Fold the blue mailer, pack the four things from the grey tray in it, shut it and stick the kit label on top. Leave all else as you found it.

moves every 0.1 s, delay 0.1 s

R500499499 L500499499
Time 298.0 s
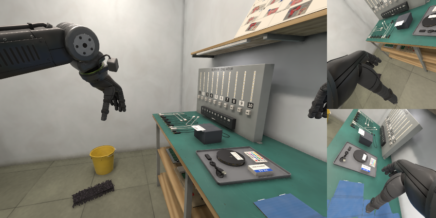C513 R585524322500600500525500597081t513490603i518589604m503590605r489590602l476588586e596508231 L462529356500600500475500403081t513510603i518411604m503410605r489410602l476412586e409510280 E514513

E491510
E468535
E437568
E410597
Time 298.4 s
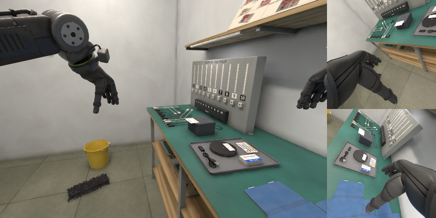C517 R579523328500600500518500598081t513490603i518589604m503590605r489590602l476588586e596506238 L453527353500600500482500402081t513510603i518411604m503410605r489410602l476412586e406508274 E510518

E397612
E402607
E424583
hold
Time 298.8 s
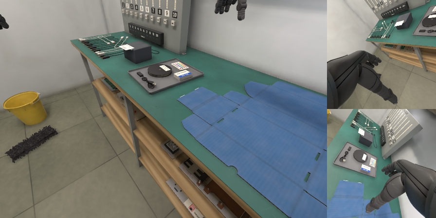C543 R531512355500600500477500597081t513490603i518589604m503590605r489590602l476588586e583496279 L406517327500600500523500403081t513510603i518411604m503410605r489410602l476412586e394498235 E486543

hold
hold
hold
hold
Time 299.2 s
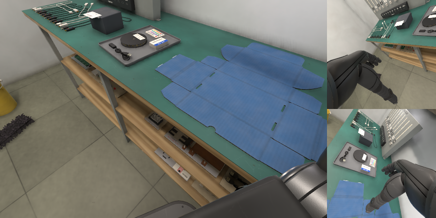C550 R517510359500600500467500594081t513490603i518589604m503590605r489590602l476588586e577493290 L396514318500600500533500406081t513510603i518411604m503410605r489410602l476412586e394496226 E480550

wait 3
R500497499e500497501 L500497499e500497501
R500492499e500493501 L500492499e500493501
R500486499e500487501 L500486499e500487501
R501481499e500481500 L501481499e500481501
R501476499e500476500 L501476499e500476501
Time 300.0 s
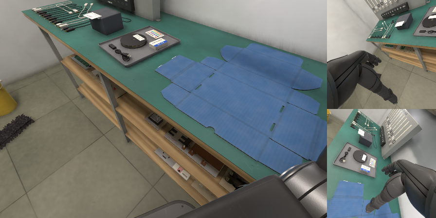C550 R517510359500600500467500594081t513490603i518589604m503590605r489590602l476588586e577493290 L396514318500600500533500406081t513510603i518411604m503410605r489410602l476412586e394496226 E480550

R501471499e499473500 L501471499e500473501
R500466498e497471501 L500466499e501471502
R500465499e497471501 L500465499e502470503
R500467499e498471501 L501467499e501471502
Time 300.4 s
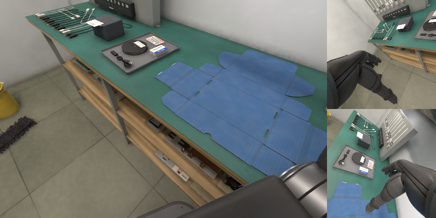C550 R517509359500600500467500594081t513490603i518589604m503590605r489590602l476588586e577493290 L396514318500600500533500406081t513510603i518411604m503410605r489410602l476412586e395496226 E480550

R501470499e499471501 L501470499e500471501
R501470499e499471500 L501470499e500471501
R501472499e500472500 L500472498e500472500
R500471499e499472501 L500471498e500472501
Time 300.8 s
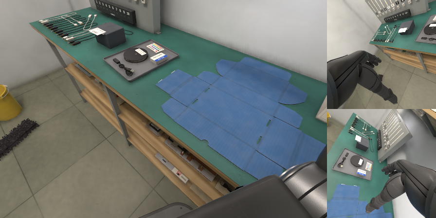C550 R517508359500600500467500594081t513490603i518589604m503590605r489590602l476588586e576493290 L396513318500600500533500406081t513510603i518411604m503410605r489410602l476412586e395495226 E480550

R500471498e499472501 L500471499e500472501
R500471499e499472501 L501471499e500472501
R501471499e499472501 L501471499e501472501
R501472499e499473501 L501472499e500472501
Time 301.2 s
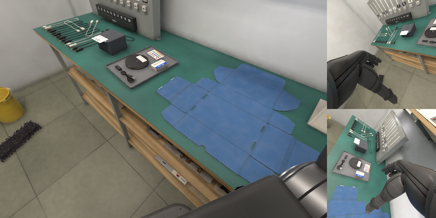C550 R517508359500600500467500594081t513490603i518589604m503590605r489590602l476588586e576493290 L396513318500600500533500406081t513510603i518411604m503410605r489410602l476412586e395495226 E480550

R501473499e500473501 L500473499e500473501
R500472498e499473501 L500472499e500473501
R500473499e499473501 L500473499e500473501
R500472499e499473501 L501471499e500473501
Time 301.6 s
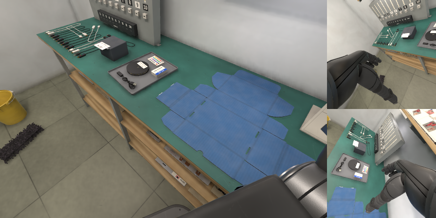C550 R517508359500600500467500594081t513490603i518589604m503590605r489590602l476588586e576493290 L396513318500600500533500406081t513510603i518411604m503410605r489410602l476412586e395495226 E480550

R501473499e500473501 L501473499e500473501
R501472499e500473500 L501472499e500473501
R501472498e499473500 L500473498e500473501
R500472498e499473500 L500472498e500473501
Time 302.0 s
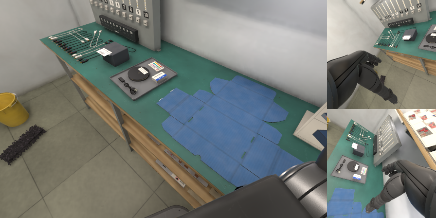C550 R517508359500600500467500594081t513490603i518589604m503590605r489590602l476588586e576493290 L396513318500600500533500406081t513510603i518411604m503410605r489410602l476412586e395495226 E480550

R500472498e499473501 L500472498e500473501
R500472499e499473501 L501472499e500473501
R501473499e499473501 L501473499e500473501
R501473499e500473501 L501473499e500473501
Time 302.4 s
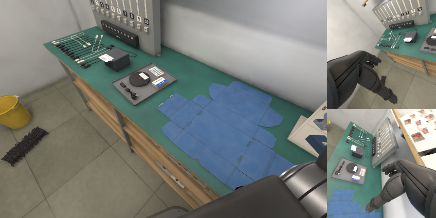C550 R517508359500600500467500594081t513490603i518589604m503590605r489590602l476588586e576493290 L396512318500600500533500406081t513510603i518411604m503410605r489410602l476412586e395495226 E480550

R501473499e500473501 L501472499e500473501
R500473499e500473501 L500473499e500473501
R500477499e501473501 L500477499e499474500
R500481499e502477501 L500482499e498477499
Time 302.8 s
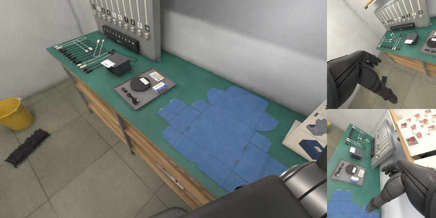C550 R517509359500600500467500594081t513490603i518589604m503590605r489590602l476588586e576493289 L396513318500600500533500406081t513510603i518411604m503410605r489410602l476412586e395495226 E480550

R501487498e501484500 L501487499e499484500
Re500491500
R501496499
hold
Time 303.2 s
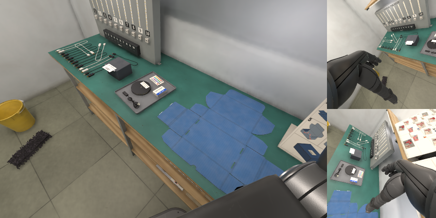C550 R517510359500600500467500594081t513490603i518589604m503590605r489590602l476588586e577493289 L396515318500600500533500406081t513510603i518411604m503410605r489410602l476412586e394496225 E480550

L500498498
hold
hold
B500501498
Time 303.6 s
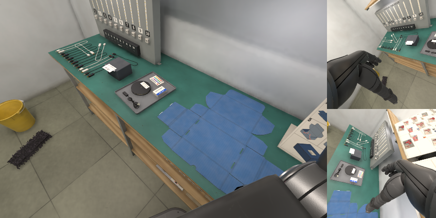C550 R517510359500600500467500594081t513490603i518589604m503590605r489590602l476588586e577493289 L396514318500600500533500406081t513510603i518411604m503410605r489410602l476412586e394496225 E480550

B501505492
B503511483
B506517473
B507522464
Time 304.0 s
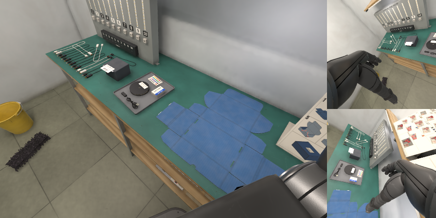C550 R517510359500600500467500594081t513490603i518589604m503590605r489590602l476588586e576493289 L396514318500600500533500406081t513510603i518411604m503410605r489410602l476412586e393496225 E480550

B509527456
B511532449
B512536442
B513540435
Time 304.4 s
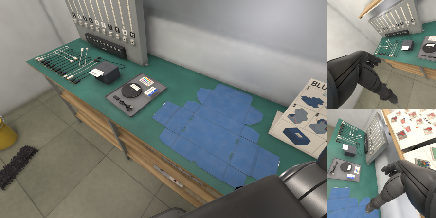C550 R517510359500600500467500594081t513490603i518589604m503590605r489590602l476588586e577493290 L396514318500600500533500406081t513510603i518411604m503410605r489410602l476412586e394496225 E480550

B515543429
B517546425
L499500500 B518548422
B518549419
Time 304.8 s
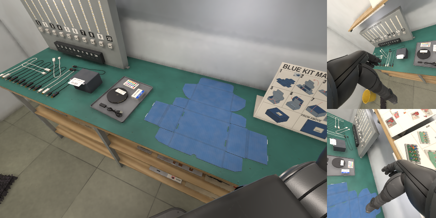C550 R517510359500600500467500594081t513490603i518589604m503590605r489590602l476588586e577493290 L396514318500600500533500406081t513510603i518411604m503410605r489410602l476412586e394496226 E480550

B518550417
B518550417
B518550417
B518549419
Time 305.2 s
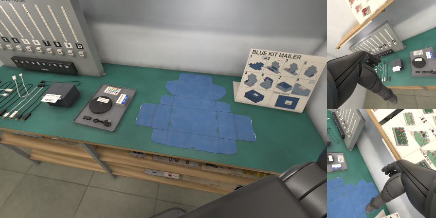C550 R517510359500600500467500594081t513490603i518589604m503590605r489590602l476588586e577493290 L396514318500600500533500406081t513510603i518411604m503410605r489410602l476412586e395496226 E480550

B517548422
B516545426
B515542431
B514539437
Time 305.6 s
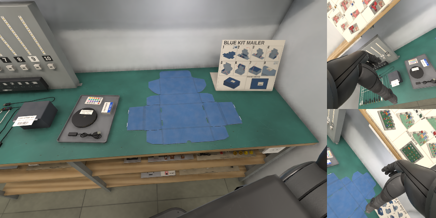C550 R517510359500600500467500594081t513490603i518589604m503590605r489590602l476588586e577493290 L396514318500600500533500406081t513510603i518411604m503410605r489410602l476412586e395496226 E480550

B512535443
B510531450
B508526458
B507521467
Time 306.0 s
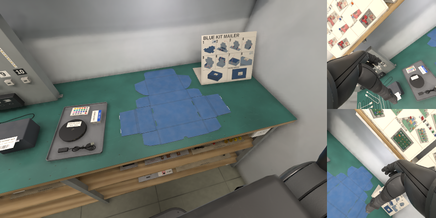C550 R517510359500600500467500594081t513490603i518589604m503590605r489590602l476588586e577493289 L396514318500600500533500406081t513510603i518411604m503410605r489410602l476412586e395496225 E480550

B505515476
B503509484
hold
hold
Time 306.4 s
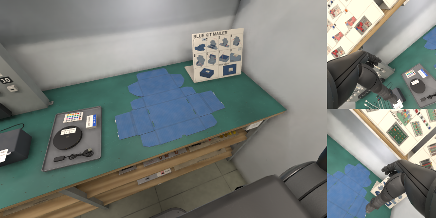C550 R517510359500600500467500594081t513490603i518589604m503590605r489590602l476588586e578493289 L396514318500600500533500406081t513510603i518411604m503410605r489410602l476412586e395496225 E480550

hold
hold
hold
hold
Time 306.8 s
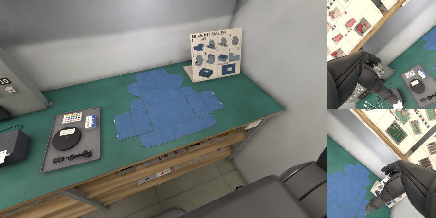C550 R517510359500600500467500594081t513490603i518589604m503590605r489590602l476588586e577493289 L396514318500600500533500406081t513510603i518411604m503410605r489410602l476412586e394496225 E480550

hold
R498501500501499500500
R493504502501498499500e496503508
R486508504502495498500e493506514
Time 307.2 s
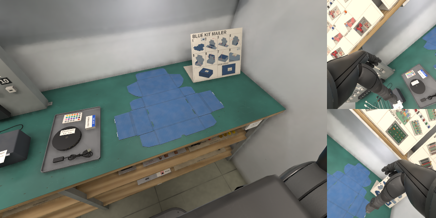C550 R517510359500600500467500594081t513490603i518589604m503590605r489590602l476588586e577493289 L396514318500600500533500406081t513510603i518411604m503410605r489410602l476412586e395496225 E480550

R478512507503493497500e491510520
R470516510504491497500e488513526
R464520512505489498500e486518531
R459523512506488499500e485523535
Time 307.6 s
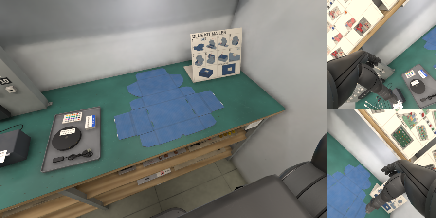C550 R511514362503600503460499592081t513490603i518589604m503590605r489590602l476588586e574496295 L396514318500600500533500406081t513510603i518411604m503410605r489410602l476412586e394496225 E480550

R456526513506486501500e484530538
R453527514507486503500e483536541
R453528515508486506500e483544542
R455527516508487509500e484551541
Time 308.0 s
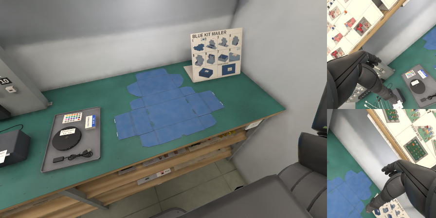C550 R496522367503599510447493585081t513490603i518589604m503590605r489590602l476588586e569504306 L396514318500600500533500406081t513510603i518411604m503410605r489410602l476412586e395496225 E480550

R459526518508488512500e486558539
R467525521508491515500e487565536
R477525526508495517500e490571531
R489526532508499519500e493576525
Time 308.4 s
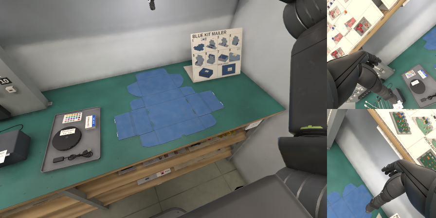C550 R482530373491598518438480575081t513490603i518589604m503590605r489590602l476588586e565521319 L396514318500600500533500406081t513510603i518411604m503410605r489410602l476412586e395496225 E480550

R501529536507501519500e496581518
R512534539507503518500e497584511 Le500500501
R523541541506505516500e498586503
R534549542506507514500e498585496
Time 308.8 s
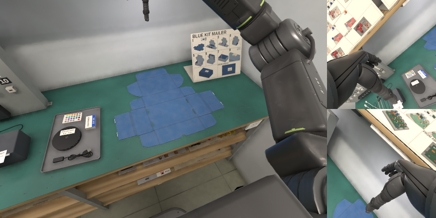C550 R479539384471592526443462572081t513490603i518589604m503590605r489590602l476588586e563546326 L396514318500600500533500406081t513510603i518411604m503410605r489410602l476412586e395496225 E480550

R546557542505509510500e501583487
R557565540505511507500e504580480
R568573536504514503500e506575474
R577578531503516500500e508569469
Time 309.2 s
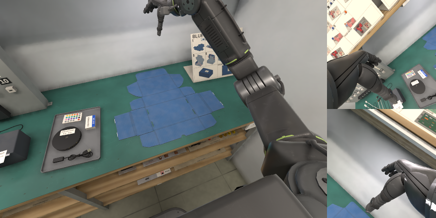C550 R491555398461586534455450574081t513490603i518589604m503590605r489590602l476588586e563573323 L396514318500600500533500406081t513510603i518411604m503410605r489410602l476412586e395496225 E480550

R584581524501518497500e509562465
R587580516500519495500e510554463
R587577507499519493500e511547463
R583571500498517491500e510539464
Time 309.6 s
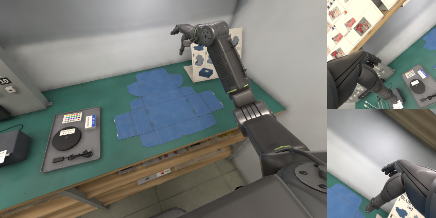C550 R517581407468585542469449580081t513490603i518589604m503590605r489590602l476588586e566594313 L396514318500600500533500406081t513510603i518411604m503410605r489410602l476412586e394496225 E480550

R576563495497515491500e509531467
R566553492497513491500e508524472
R553542490498511492500e506518477
R539530491498508494500e504513483
